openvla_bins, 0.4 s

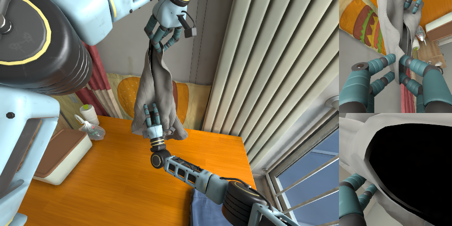R -91 -16 580, -26 -94 23, -17 28 95, 70, tips 19 -43 131, 19 43 131, -19 43 131, -19 -43 131. L -34 -220 404, -38 32 87, -77 42 -49, 0, tips 18 10 129, 19 -6 128, -19 -8 129, -19 8 129. Base. Head 8 40. Camera 748, 0 -76 -65

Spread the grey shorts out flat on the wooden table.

129 128 128 128 128 128 161 128 128 128 128 128 128 128 128 128 128 128 128 128 128 128 128 128 128 0 128 128 128 128 128 128 128 128 128 128 128 128 128 128 128 128 128
